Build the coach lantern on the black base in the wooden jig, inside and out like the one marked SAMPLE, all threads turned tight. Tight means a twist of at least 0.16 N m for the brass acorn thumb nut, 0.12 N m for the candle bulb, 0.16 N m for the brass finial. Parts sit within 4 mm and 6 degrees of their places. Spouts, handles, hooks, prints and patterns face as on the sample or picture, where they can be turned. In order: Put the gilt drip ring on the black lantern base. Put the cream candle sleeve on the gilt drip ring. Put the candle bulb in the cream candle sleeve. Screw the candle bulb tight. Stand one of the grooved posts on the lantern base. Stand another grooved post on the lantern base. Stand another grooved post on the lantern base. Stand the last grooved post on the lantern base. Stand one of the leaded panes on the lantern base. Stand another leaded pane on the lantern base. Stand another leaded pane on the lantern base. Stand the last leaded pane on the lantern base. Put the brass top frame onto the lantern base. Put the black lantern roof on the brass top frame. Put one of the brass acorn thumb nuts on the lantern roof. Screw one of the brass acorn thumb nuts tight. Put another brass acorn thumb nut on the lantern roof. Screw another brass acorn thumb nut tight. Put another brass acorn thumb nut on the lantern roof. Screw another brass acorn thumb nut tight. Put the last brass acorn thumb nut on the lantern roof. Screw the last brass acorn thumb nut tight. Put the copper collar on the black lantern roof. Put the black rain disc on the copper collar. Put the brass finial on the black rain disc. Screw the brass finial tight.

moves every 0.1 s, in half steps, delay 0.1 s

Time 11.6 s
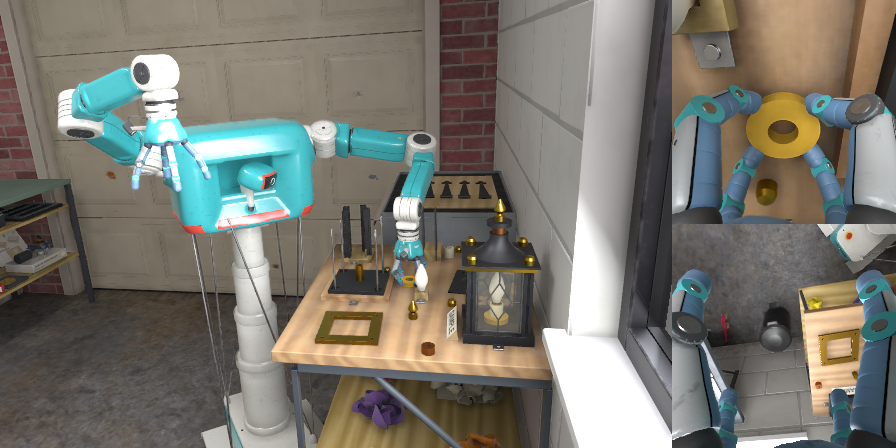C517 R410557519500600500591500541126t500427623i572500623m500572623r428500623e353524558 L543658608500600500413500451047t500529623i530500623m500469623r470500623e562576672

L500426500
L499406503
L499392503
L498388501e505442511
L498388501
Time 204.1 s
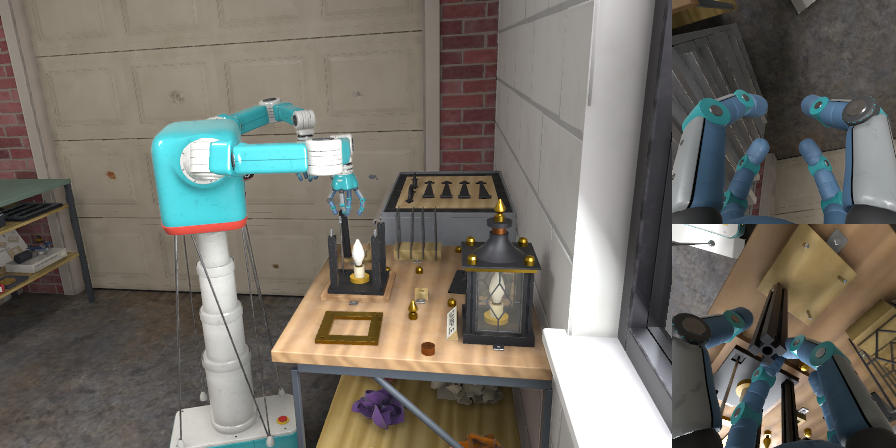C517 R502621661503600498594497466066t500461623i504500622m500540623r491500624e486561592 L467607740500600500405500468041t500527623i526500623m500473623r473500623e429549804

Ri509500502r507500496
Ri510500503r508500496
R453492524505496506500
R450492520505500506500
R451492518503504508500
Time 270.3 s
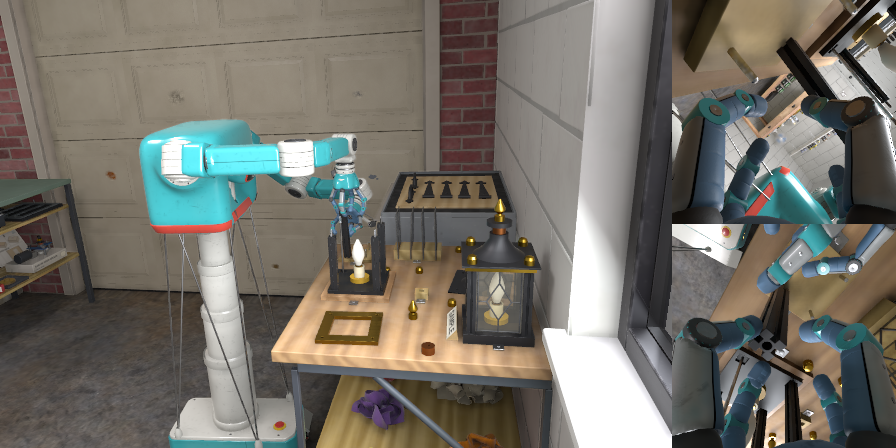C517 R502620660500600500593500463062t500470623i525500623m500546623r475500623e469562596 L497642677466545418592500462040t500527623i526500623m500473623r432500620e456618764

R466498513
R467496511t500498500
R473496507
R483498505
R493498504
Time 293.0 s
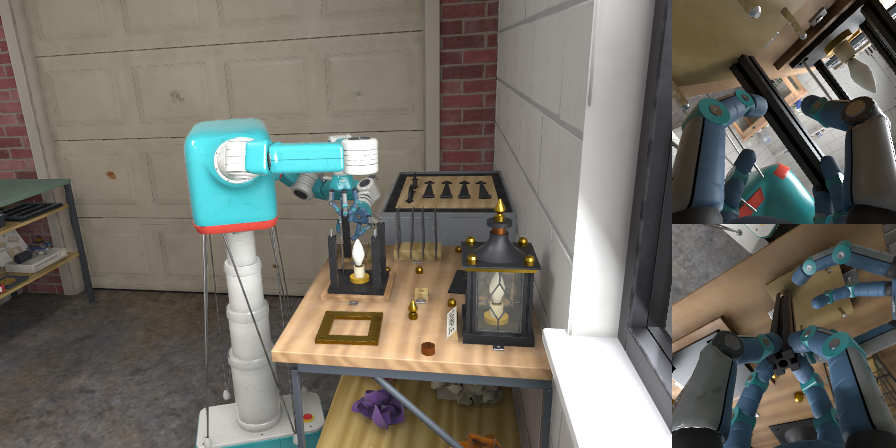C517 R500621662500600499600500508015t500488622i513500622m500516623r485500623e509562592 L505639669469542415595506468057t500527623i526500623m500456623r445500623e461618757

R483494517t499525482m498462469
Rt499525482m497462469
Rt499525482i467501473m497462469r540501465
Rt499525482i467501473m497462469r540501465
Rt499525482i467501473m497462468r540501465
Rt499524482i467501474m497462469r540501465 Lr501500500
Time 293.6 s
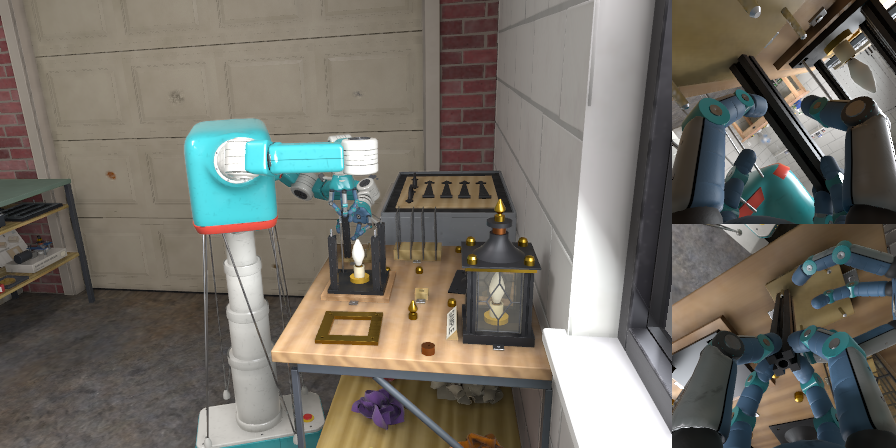C517 R500621662500600499600500508015t500488622i513500622m500517623r485500623e509562593 L505639669469542415595505468057t500527623i526500623m500456623r445500623e461618757

R483492517502494500500t499524482i467501474m497462469r540501465 Lr501500500
R483492515502500500500t499524482i467501474m497462468r540501465 Lr501500500
R483494515502508500500t499524482i467501474m497462468r540501465 L467496508r501500500
R483494513502514500500t499524482i467501474m497462468r540501464 Lr501500500
R483492511502516500500t499524482i468501474m497462468r540501464 Lr501500500
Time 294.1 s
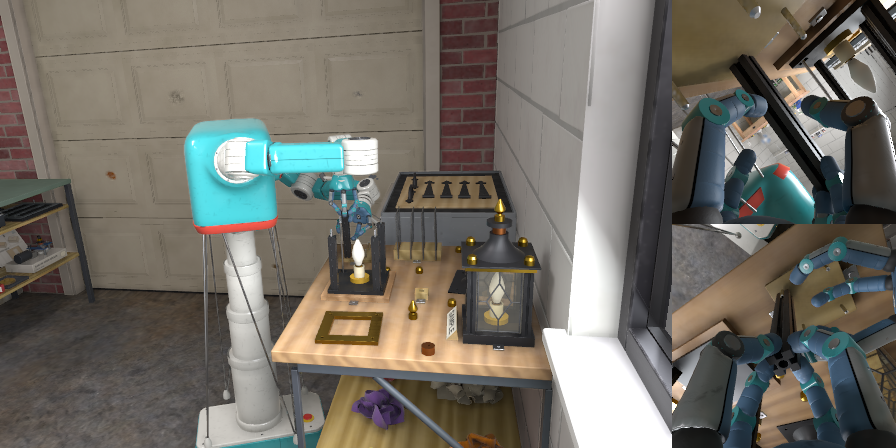C517 R500621662500600499600500500014t500489621i513500622m500516623r485500623e509562593 L505639669469542415595505468057t500527623i526500623m500456623r445500623e461618757

R485492509502516500500t499522484i468501475m497461468r539501465 L467496506r501500500
R485492507502516500500t499521484i469502475m496461468r539501465 Lr501500500
R485492507502516500500t499521485i469502476m496462468r539501465
R486492505502518500500t499521484i469502476m496461466r539502465
R486492505500520500500t499522485i469502476m496461466r539502465 Lr501500500
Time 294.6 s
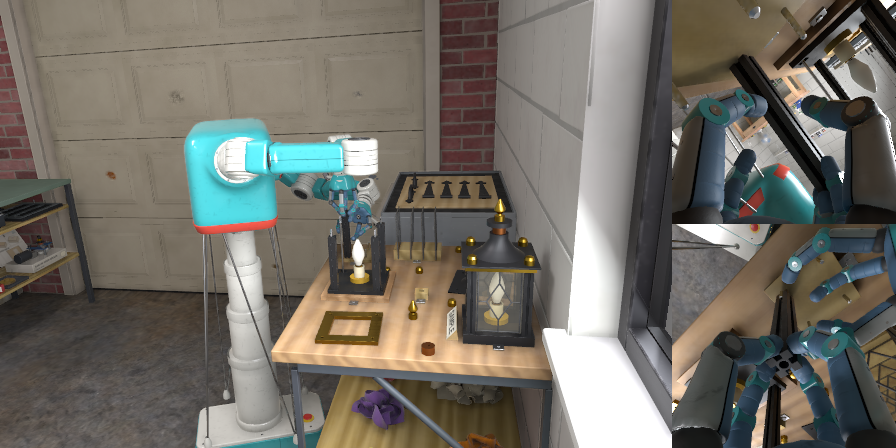C517 R500621662500600499598500482013t500490621i512500622m500516622r486500623e509562592 L505639668469542415594505468057t500527623i526500623m500456623r445500623e461618757

R486492505500520500500t499522485i469502476m496461467r539502465
R486492503500520500500t499522484i469502476m496462467r538502465
R486494503502520500500t499522484i468502475m496462467r538502465
R484494505502514500500t499523483i468502474m496465469r537502465
Rt499524482i468502475m496466470r537501466
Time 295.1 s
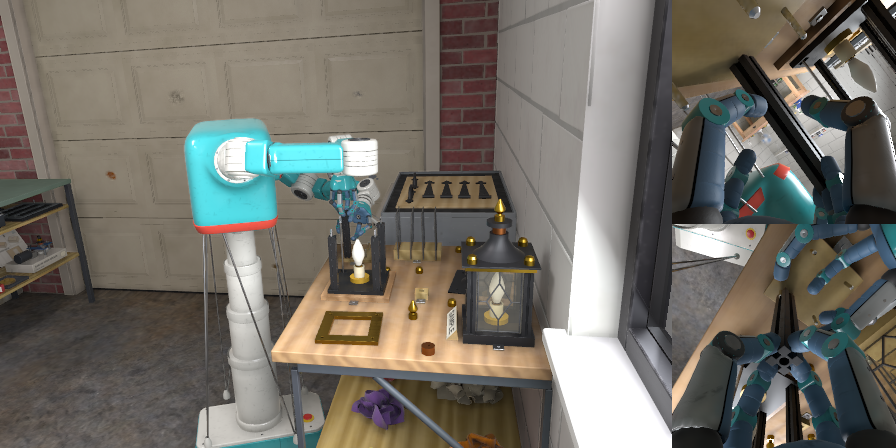C517 R500621661500600500594500465011t500488622i513500622m500513621r488500622e509562591 L505639668468542415594505468057t500527623i526500623m500456623r445500623e461618757

Rt499524482i468502475m496466470r537501466 Lr501500500
Rt499524483i468502475m496466471r537501466
R484494505500504500500t499524483i468502475m496466471r537501466
R484494505500516500500t499524483i468502475m496466471r537501466
R484494503500528500500t499524483i468502475m496466471r537501466e500494502
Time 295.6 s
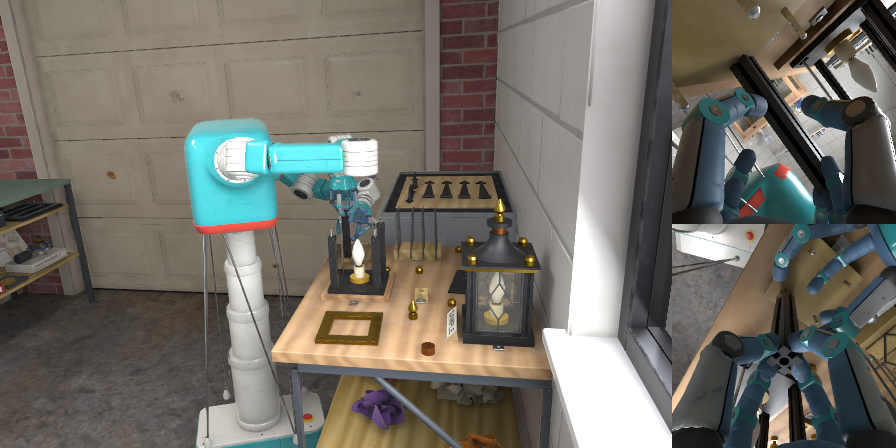C517 R500621661500600500593500462012t500488622i513500622m500513621r487500622e509562591 L505639668468542415594505467057t500527623i526500623m500456623r445500623e461618757

R482494499498534500500t499524483i468502475m496466471r537501466 L467494508r501500500
R484494497498538500500t499524482i468502475m496465470r537501465
R486494497500540500500t499523483i467502474m496464470r538501463
R486494495500538500500t499523483i466502473m496463469r537501463
R488494495498526500500t499522484i465502472m496463469r536502467
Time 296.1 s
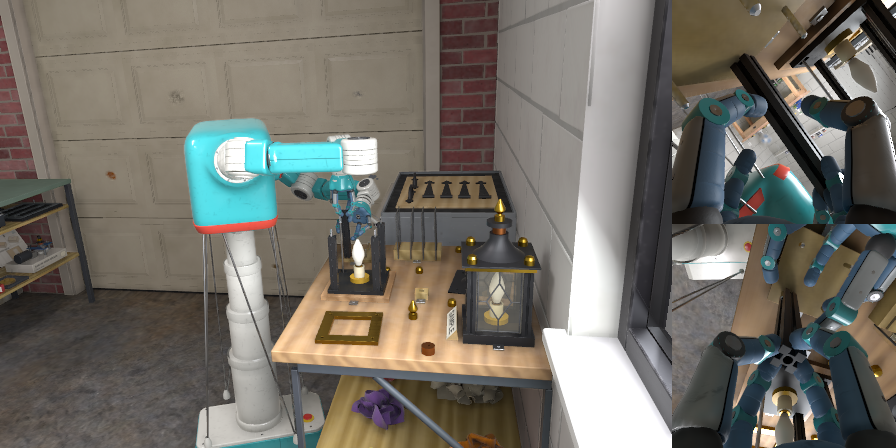C517 R499621661500600500579500438013t500489621i516500623m500516622r489500622e509562591 L505639668469543415594505468057t500527623i526500623m500456623r445500623e461618757

Rt499523484i462502471m497463469r535502468 Lr501500500
Rt499523484i462502470m497463469r535502468 Lr501500500
Rt499523484i462502470m497463469r535502467 Lr501500500
R488494497498506500500t499523483i461502469m497463469r535502467
R488494499498496500500t499523483i461502469m497463469r535502467
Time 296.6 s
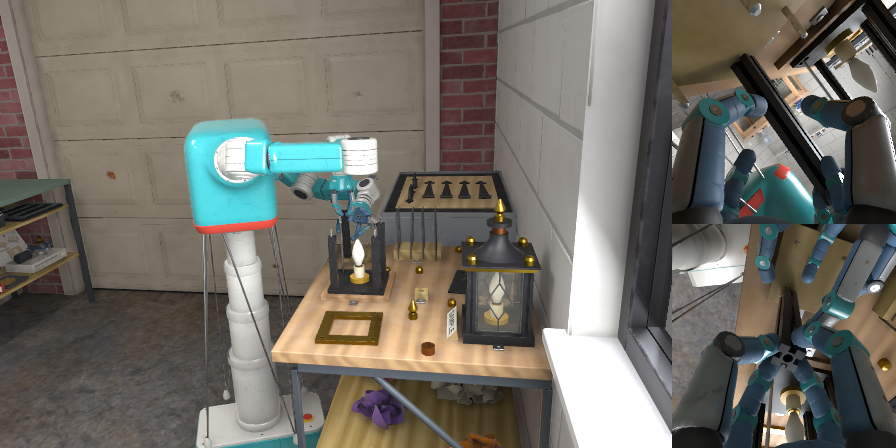C517 R499621661500600500575500434014t500489622i517500624m500516622r489500621e509562590 L505639668469543415594505468057t500527623i526500623m500456623r445500623e461618757

R488494501498486500500t499523483i461502469m497463469r535502467 L467496508r500500499
R488494501500482500500t499523483i461502469m497463469r535502467 Lr501500500
R488494503500480500500t499523483i461502468m497462467r535502467 Lr501500500
R490494503498478500500t499523483i462502468m497462467r535502467
R490494505498476500500t499522484i463502469m497463469r534502469
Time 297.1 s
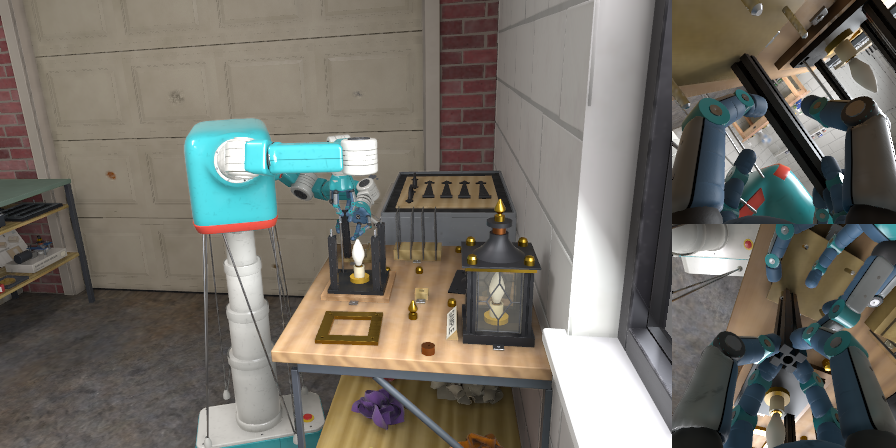C517 R499621661500600500586500448013t500489622i515500623m500516622r489500621e509562590 L505639669469543415594505468057t500527623i526500623m500456623r444500623e461618757

R490494505498476500500t499522484i463502470m498462467r535502469 Lr501500500
R489494507500474500500t499523484i464502471m498463468r535502469 Lr501500500
R487494507500474500500t499524483i465502471m498464469r535502469 Lr501500500
R485492507500474500500t499524483i466502472m497466471r535502468 Lr501500500
R487494507500474500500t499524482i466502472m497466471r536502468 Lr501500500
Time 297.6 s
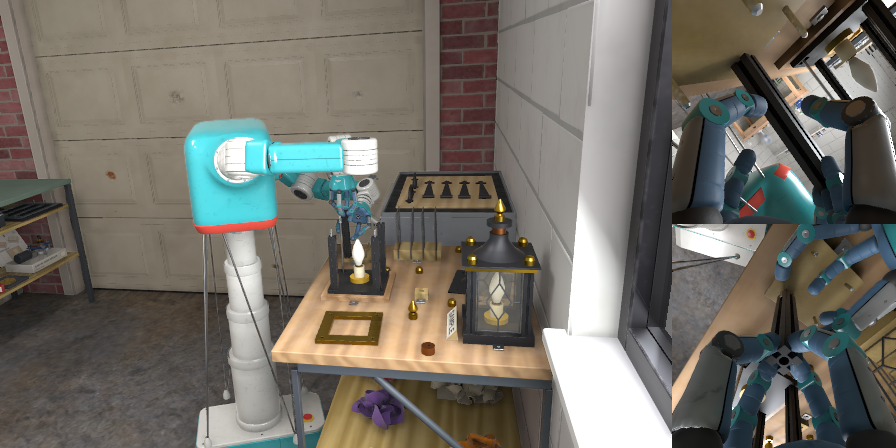C517 R500621661500600500595500469012t500488622i513500622m500513621r488500622e509562591 L505639669469542415594505468057t500527623i526500623m500456623r444500623e461618757

R487494509500472500500t499524482i466502472m497466471r536502468 L467496506r500500499
R487494511500470500500t499524483i466502472m497466471r536502468 Lr499500500
R489494511500468500500t499524483i465502471m497465471r536502468 Lr499500500
R491494513500468498500t499524483i465502471m497464470r536502468
R491494513502470498500t499523483i465502471m497463469r537502467
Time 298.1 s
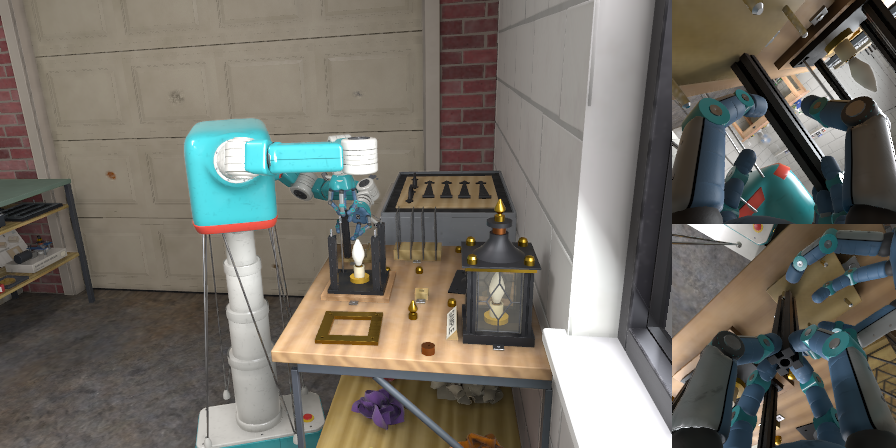C517 R499621662499600499600501491014t500489622i514500622m500516622r487500622e509562592 L505639669469542415595505468057t500527623i526500623m500456623r444500623e461618757

R491494511502478498500t499523483i465502471m497463469r537502466
Rt499523484i465503471m497462469r537502466 L467496506
Rt499523484i465503471m497462469r538502466
R491494511t499523483i466503471m497462469r538502466
R491494511502496500500t499523483i466503471m497462469r538502466
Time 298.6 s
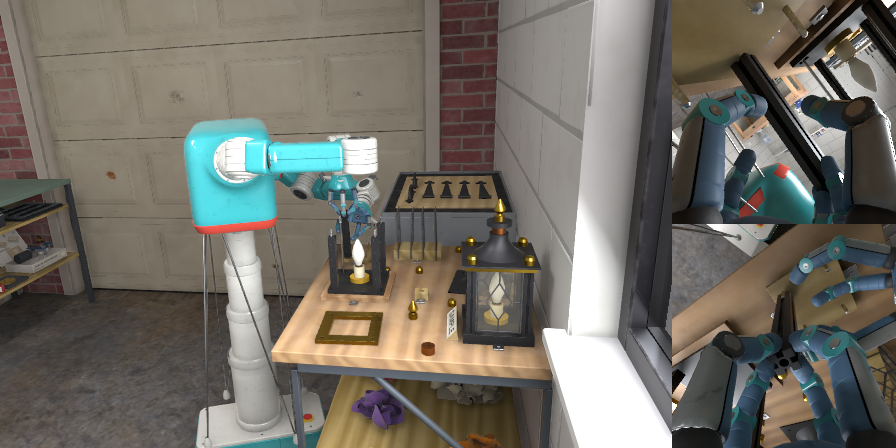C517 R499621662500600499600500500014t500488622i514500622m500516622r486500623e509562592 L505639669469542415595505468057t500527623i526500623m500456623r445500623e461618757

R491494511502504500500t499523483i466503472m497462469r538502466 Lr499500500
R489494509502514500500t499523483i466503472m497462469r539502466 Lr499500500
R489494507502520498500t499523484i466503472m497462469r538502466 Lr499500500
R490494505500522498500t499522484i466503472m497462468r538503466 Lr500500499
R490494505500522500500t499522485i467503472m497462469r537503466 Lr501500500
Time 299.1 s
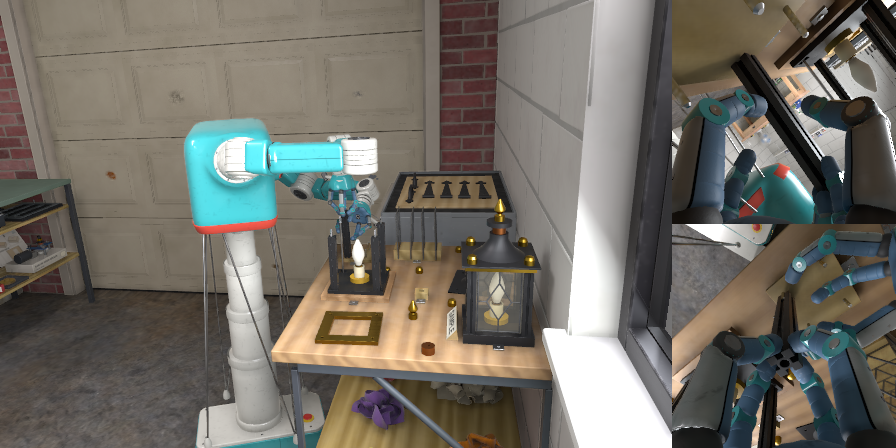C517 R499621662500600500599500486014t500489621i513500622m500516622r487500623e509562592 L505639669469542415595505468057t500527623i526500623m500456623r444500623e461618757

R488494503500522500500t499522485i467503473m497462467r538503466 Lr501500500
R486494501502524500500t499521485i468503473m497462467r538503466 Lr500500501
R486494501500526500500t499522485i467503473m497462467r538503466 Lr500500501
R486494501500526500500t499522484i467503472m497464469r537503466 Lr501500500
R482494501500526500500t499523484i467503473m497466471r536503467 Lr500500499
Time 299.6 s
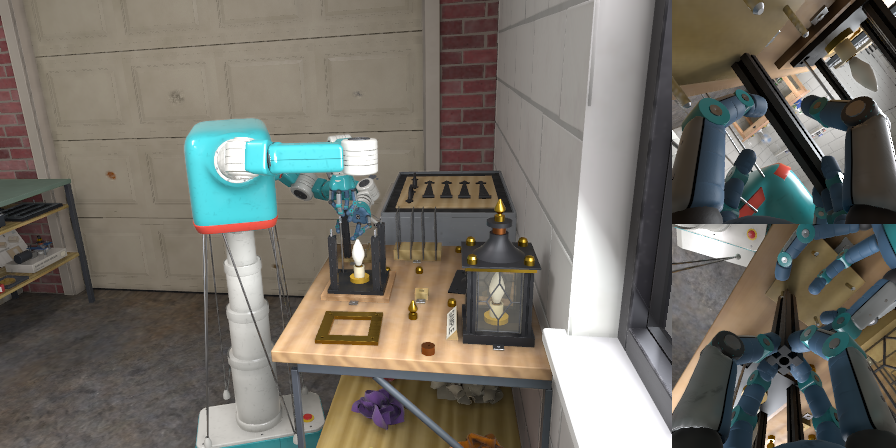C517 R499621661500600499593500464011t500488622i513500622m500513621r488500622e509562591 L505639669468542415594505468057t500527623i526500623m500456623r444500624e461618757

R482494499500526500500t499524483i467503473m497466471r536502466 Lr500500499
R482494499500528500500t499523483i467503473m497466471r537502466
R482494497500530500500t499523483i467503473m497465471r537502466
R484494497500530500500t499522484i466503472m497464470r537502464
R484494497498530500500t499522485i465503472m497463470r537502465
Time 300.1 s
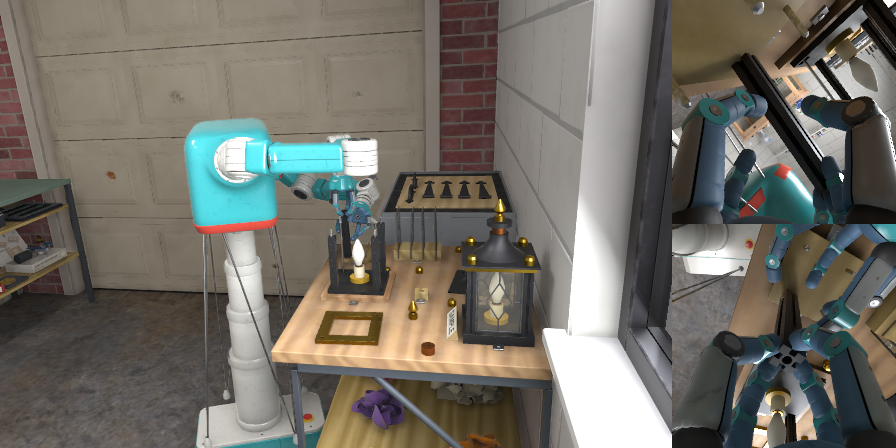C517 R499621661500600500583500444013t500489621i515500623m500516622r488500622e509562591 L505639669468542415594505468057t500527623i526500623m500456623r444500623e461618757

R484494495498530500500t499522485i464503471m497463469r536503467 Lr501500500
R484494495498522500500t499521485i463503470m497463469r535503468
Rt499522485i462503469m497463469r535503468
Rt499522484i461503468m497463469r535503467
Rt499522484i461503468m497463469r535503467
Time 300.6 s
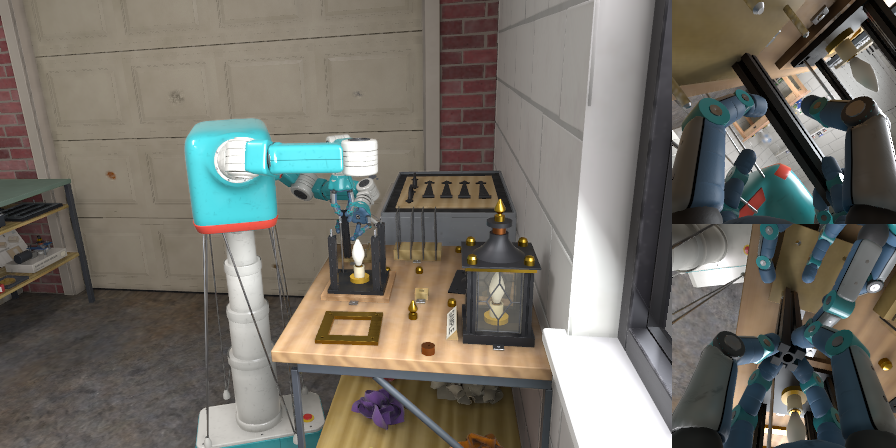C517 R499621661500600500575500434014t500489622i517500623m500516622r489500621e509562590 L505639669468543415594505467057t500527623i526500623m500456623r444500623e461618757

R484494497498504500500t499522485i461503468m498463469r535503468
R486494499498496500500t499522484i461503467m498463469r534503468 Lr501500500
R486494501498486502500t499522485i461503467m498463469r535503468 Lr501500500
R486494501500482502500t499522485i461503467m498463469r535503468 L467494508r501500500
R486494503500480500500t499522485i461503467m498462468r535503468 Lr500500501
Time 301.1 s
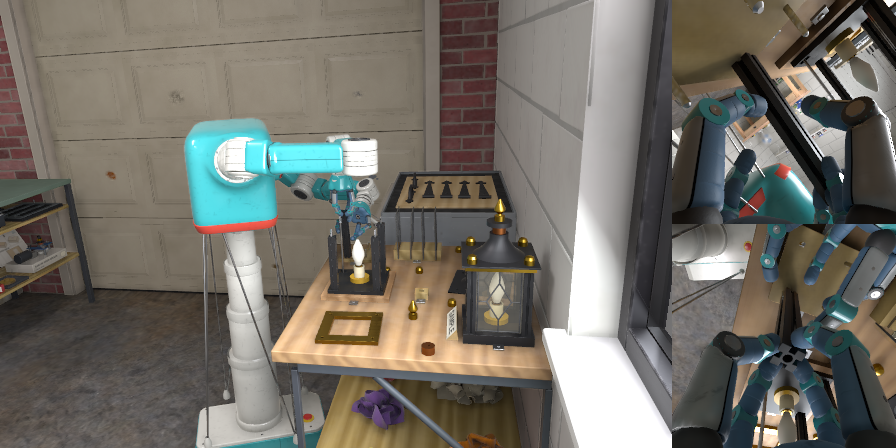C517 R499621661500600500581500441013t500489622i517500623m500515622r489500621e509562591 L504639669468542415594505467057t500527623i526500623m500456623r444500623e461618757

R488494503498478500500t499522485i461503468m498462468r535503468 Lr499500500
R488494505498476500500t499521485i462503468m498463469r535503468 Lr500500499
R488494505500476500500t499521485i463504469m498462468r535503469 L467496506r500500499
R487494507500474500500t499522485i463504469m498462467r535503469
R487494507500474500500t499523484i464503469m498463467r535503469
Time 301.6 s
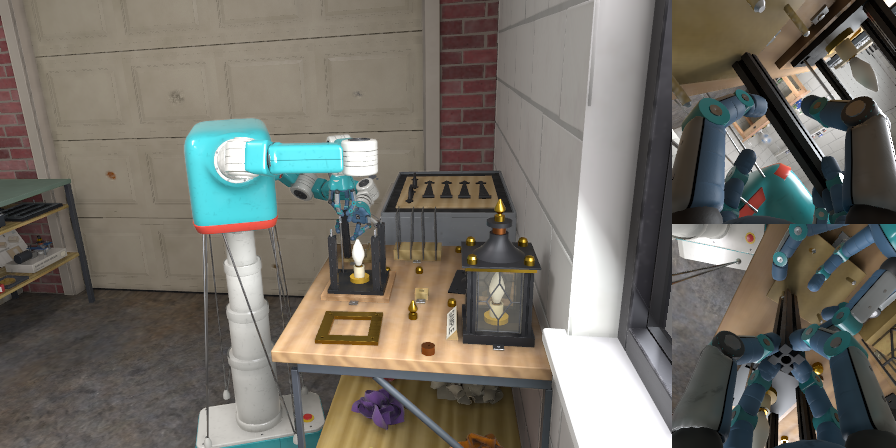C517 R499621661500600500592500460013t500488622i514500622m500514622r489500622e509562591 L504639669469543415594505468057t500527623i526500623m500456623r444500623e461618757

R485494507500474500500i465503470m498465469r535503468
R485494507500472500500i466503470m498466471r535503468
R485494509500470500500t499524483i466503470m498466471r536503468
R487494511500470500500t499524483i465503470m498466471r536503468
R489494513500470500500i464503469m498465470r535503468
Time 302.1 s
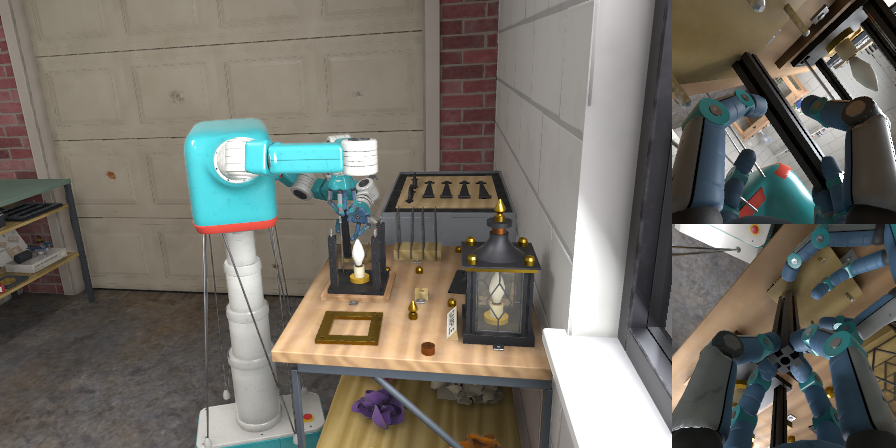C517 R499621662500600499598500482013t500488622i514500622m500514622r488500622e509562592 L504639669469542415594505468057t500527623i526500623m500456623r444500623e461618757

R489494513500468500500t499523484i464503470m498464470r536503468e501494508
R491494513502470498500i465504470m498463469r536503467
R491494513502480498500t499522484i465504470m498462469r537503467
Rt499522484i465504470m498462469r537503467 L467496506
Rt499523484i465504471m498463469r538503466
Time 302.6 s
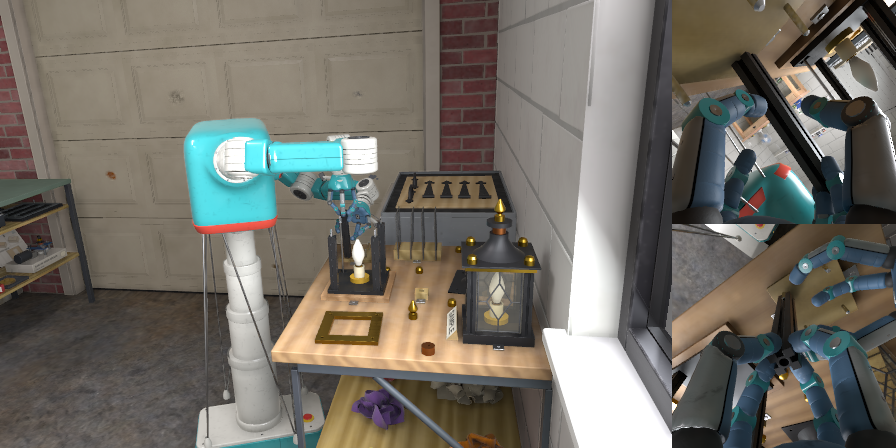C517 R499621662500600499600500500015t500488622i514500622m500516622r486500623e509561592 L504639669469542415594505468057t500527623i526500623m500456623r444500623e461618757

R489494511502492500500t499523484i466504471m498463469r538503466
Rt499523484i466504471m498463469r538503466
Rt499523484i466504471m498463469r538504466
R489494511502496498500t499523484i466504472m498463469r538504466
R489494511502504498500t499523484i466504472m498463469r538504466
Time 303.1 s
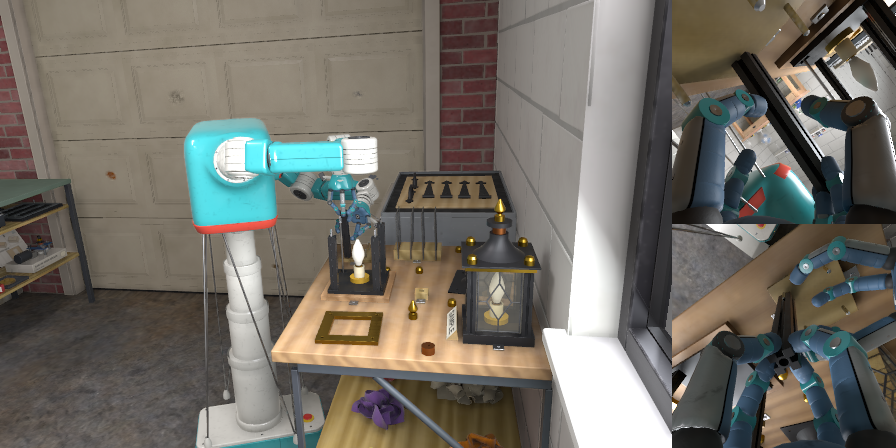C517 R499621662500600499600500500015t500488622i513500622m500516622r486500623e509561592 L504639669469542415595505468057t500527623i526500623m500456623r444500623e461618757

R489494509502514500500t499523484i466504472m498463469r538504466
R489494507502520500500t499523484i466504472m497463469r538504466
R489494507500522498500t499522485i466504472m497462469r538504467
R488494505500522498500t499521485i467504472m497462469r537504467 L467496508
R488494503500522500500t499521485i467504472m497462468r538504466
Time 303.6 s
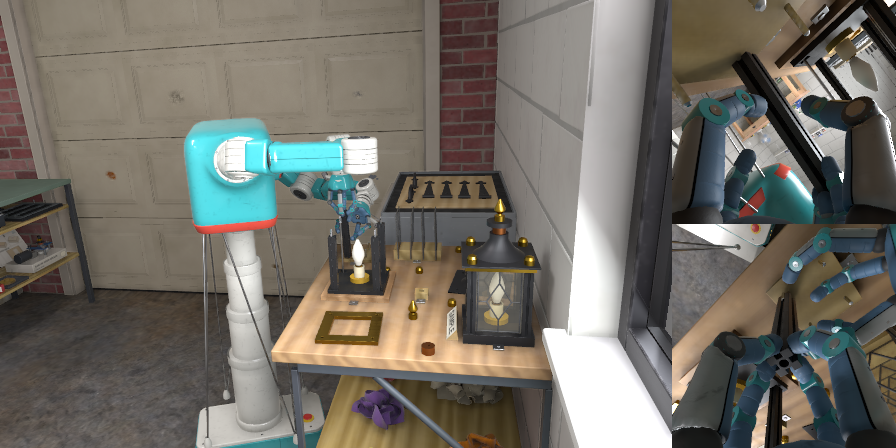C517 R499621662500600499598500482013t500489622i512500621m500516622r486500622e509562592 L504639669469542415594505468057t500527623i526500623m500456623r444500623e461618757

R486494501502524500500t499521485i467504473m497461466r538504466
R486494501502524500500t499521485i467504473m497462466r537504467
R486494501500526500500t499521485i467504472m497463468r537504467
R482494501500526500500t499523485i467504473m497466471r536504468
R482494501500526500500t499523484i467504473m497466471r536503467
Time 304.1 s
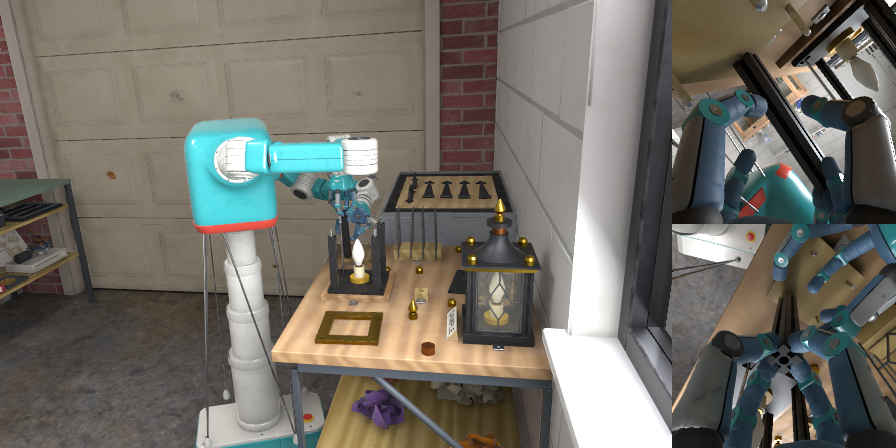C517 R499621662500600500592500460012t500488622i513500622m500513621r488500622e509562592 L504639669468542415594505468057t500527623i526500623m500456623r443500623e461618757

R482494499500528500500t499523484i467504473m497466471r536503467 L467494506
R482494497500530500500t499523484i467504473m497466471r536503467
R484496497500530500500t499522485i466504472m497464470r537503465
R484496495498530500500t499521485i465504471m497463470r537503466
R484496495498530500500t499521485i464504471m497463470r536504467
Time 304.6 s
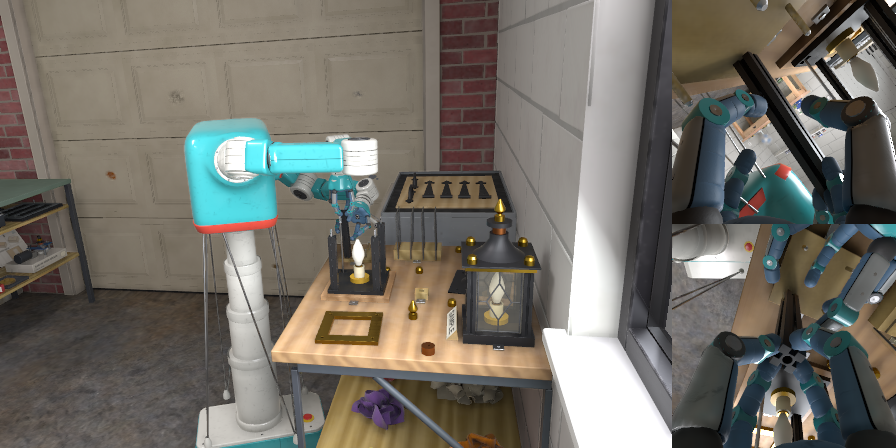C517 R498621661500600500581500441013t500489622i515500623m500516622r488500622e509562591 L504639669469543415594505468057t500527623i526500623m500456623r443500623e461618757

R484496495498522500500t499521485i463504470m497463469r535504469
Rt499521485i462504469m498463469r534504469
Rt499521485i461504468m498463469r535504469
Rt499521485i461504468m498463469r535504468
R486496497498506502500t499521485i461504468m498463469r535504469
R486496499498496502500t499521485i461504467m498463469r534504469
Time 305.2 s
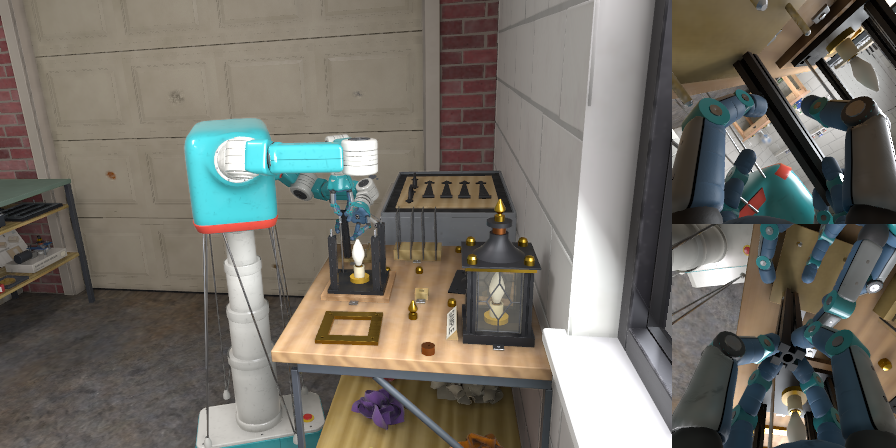C517 R498621661501600500575500434014t500489622i517500623m500516622r489500621e509562591 L504639669468542415594505468057t500527623i526500623m500456623r443500623e461618757

R486496501498486502500t499521485i461504467m498463469r534504469
R486496501498482500500i461504467m498463469r535504469
R486496503500480500500i461504467m498463469r535504469
R486494503500478500500i462504468m499463469r534504469 L467496508
R488494505500476500500i463504469m499463469r535504469
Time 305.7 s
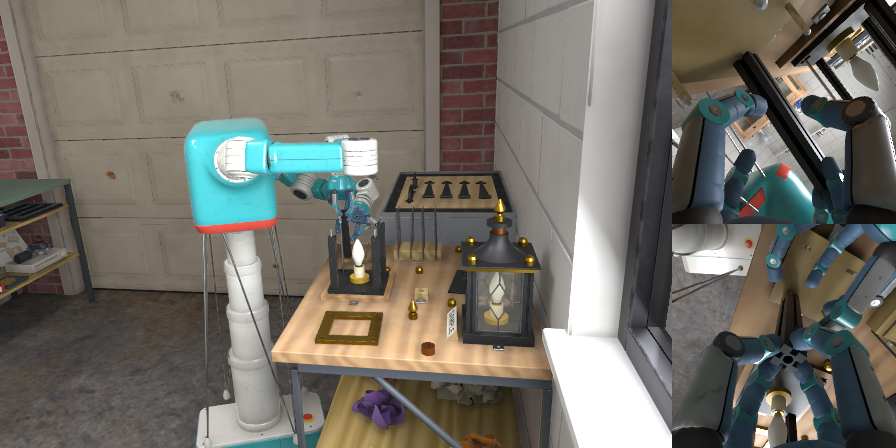C517 R498621661500600500586500448013t500489622i515500622m500516622r489500621e509562591 L504639669468542415594505468057t500527623i526500623m500456623r444500623e461618757

R487494507498476500500i463504469m499462467r535504469
R485494507498474500500i463504469m499461465r534504470 L465494505
R485494509500474500500i464504470m499462467r535504470
R483494509500474502500t500523484i465504470m499466471r535504469
R483494511500472500500i466504470m499466471r535504469
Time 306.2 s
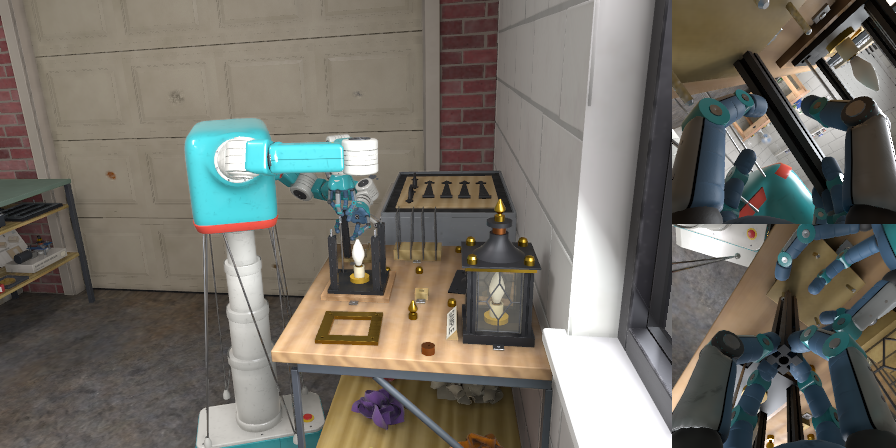C517 R499621662500600499595500469012t500487622i513500622m500513621r488500622e509562592 L504639669469542415594505468057t500527623i526500623m500456623r444500623e460618758

R485494511500470500500i466504470m499466471r535504468
R485494513502470500500i465504471m498466471r536504469
R487494513502470500500i465504470m498464470r536504468
R487494513502468500500i466504471m498463470r537504468
R489496515500470500500t499521485i466505471m498463469r537504467
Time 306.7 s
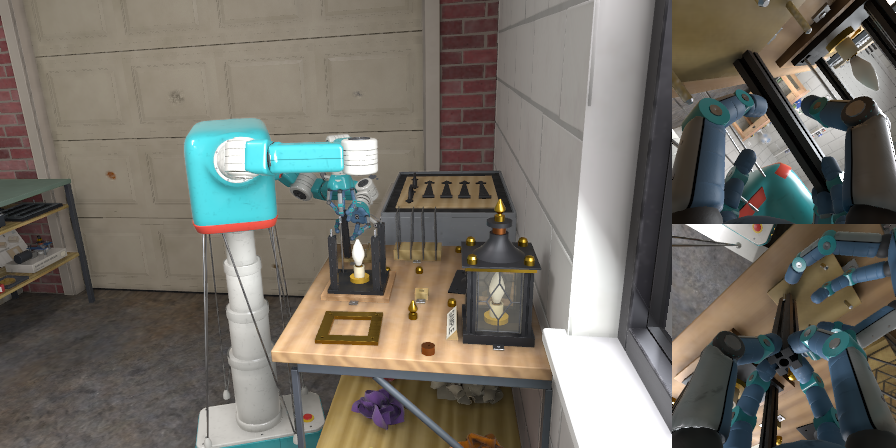C517 R498621662500600499600500491014t500489622i513500622m500516622r486500623e509562593 L504639669469542415595505468057t500527623i526500623m500456623r444500623e460618758

R489496515500478500500t499521485i466505471m498462469r537504467
Rt499522485i466505472m498462469r538504467
Rt499522485i467505472m498462469r539504466
Rt499522485i467505472m498462469r539504466
R487494513504494500500i467505472m498462468r539504466
R487494513504504500500t499522485i467505473m498462469r539504466
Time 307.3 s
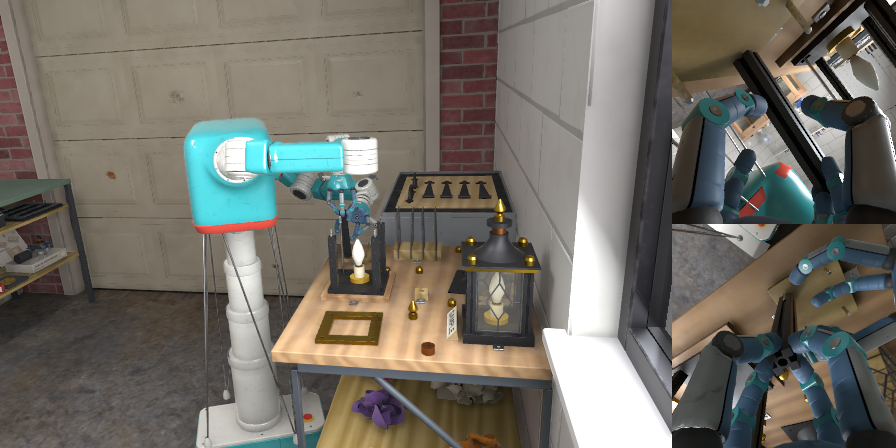C517 R498621662500600498600500500015t500488622i513500622m500516622r485500623e509562593 L504639669469542415595505468057t500527623i526500623m500456623r444500623e460618758

R485496511502514498500t499522485i467505473m498462468r539504466
R485496509502520498500t499522485i467505473m498462468r539504466
R485494507502520500500t499521485i467505473m497462468r539505466
R486494505502522500500t499520486i468505473m497462468r538505466
R486494503500522500500t499520486i468505474m497462468r538505466
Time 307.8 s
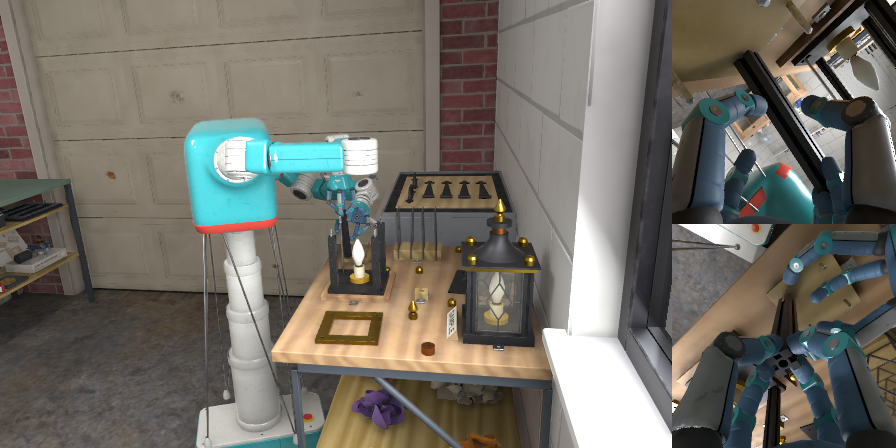C517 R498621663500600499599500484013t500490621i512500621m500516622r486500623e509562593 L504639669469542415594505468057t500527623i526500623m500456623r444500623e460619758

R484494503500524500500t499520486i468505474m497462467r538505466e500498500
R484494501500524500500t499520486i468505474m497461466r538505467e500496498 Le492510499
R482494501500526500500t499520486i468505473m497462466r537505467e500498496
R480494501500526500500t499522485i467505473m497466470r536504467e500498496
R480494501500526500500t499522485i468505473m497466471r536504467
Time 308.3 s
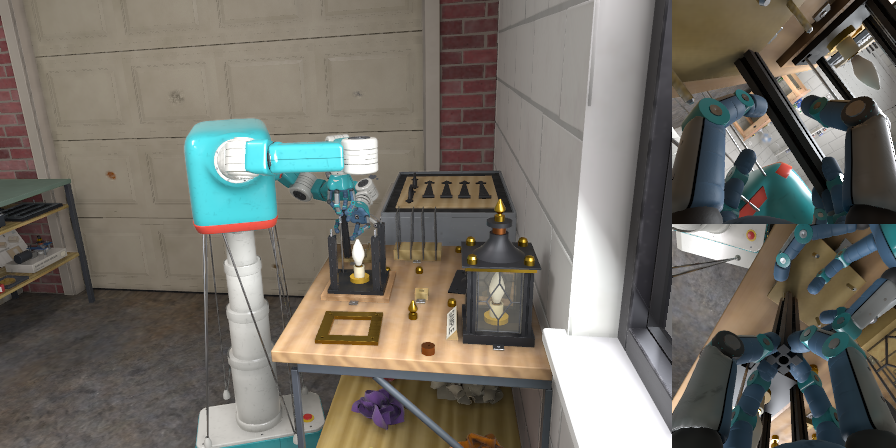C517 R498621662500600499592499462012t500488622i513500622m500513621r488500622e509562592 L504639669468542415594505467057t500527623i526500623m500456623r443500623e460619757

R480494499500528502500t499522485i467505473m497466471r536504467
R482496497500530502500t499522485i467505473m497465471r536504467
R482496495500530500500t499521485i466505472m497464470r537504464
R482496495500530500500t499521486i465505472m497463470r537504465
R482496493500530502500t499521486i464505471m497463469r536504466
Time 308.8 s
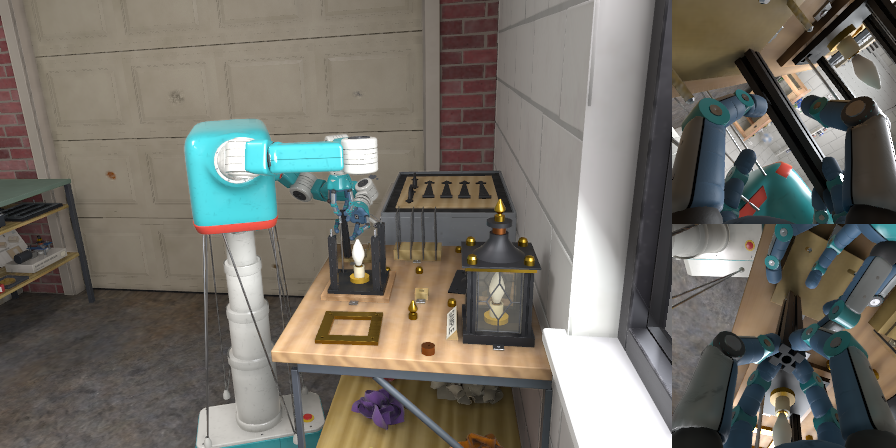C517 R497621662500600500582500443013t500489622i515500622m500516622r488500622e509561592 L503639669468542415594505467057t500527623i526500623m500456623r443500623e460619757

R484496493498522502500t499520486i464505471m497462469r535505469
Rt499521486i462505469m498463469r535505468 L471496506
Rt499521485i461505468m498463468r535505467
Rt499521486i461505468m498463469r535505468
R484496497498504502500t499521486i461505468m498463469r535505469 Lr501500500
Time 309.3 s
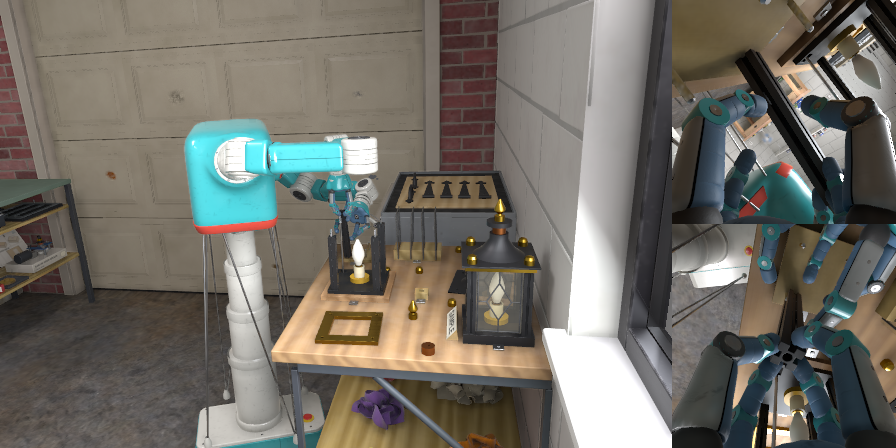C517 R497621662500600500575500434014t500488622i517500623m500516622r489500621e509562591 L503639669468542415594505467057t500527623i526500623m500456623r443500623e460619757

R484496497498496500500i461505468m498463469r534505469
R484496499498486500500i461505467m498463469r534505469 L469494506
R484496501498480502500i461505467m498463469r534505469
R486496503498478502500i461505467m498462468r534505469 L469496506
R486496503500478502500i461505468m499462468r534505469
